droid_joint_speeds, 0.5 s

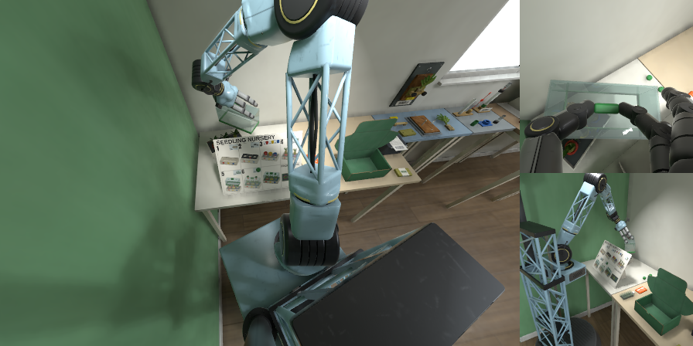R joints 27 28 41 108 109 -56 19, 767 -86 301, 36 -51 -78, -82 -58 0, 34, tips 0 -30 175, 30 94 176, 0 28 178, -30 100 174. Torso joints 503. Base. Camera 4 170 843, 51 -26 -82, -46 -89 0

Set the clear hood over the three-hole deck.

[0.21, -0.09, 0.17, 0.17, -0.16, 0.45, -0.44, 0.87, 0.000, 0.000, 0.000, 0.000, 0.000, 0.000, 0.000, 0.000, 0.000, 0.000, -0.003, 0.001, 0.001, 0.000, 0.000, 0.000]
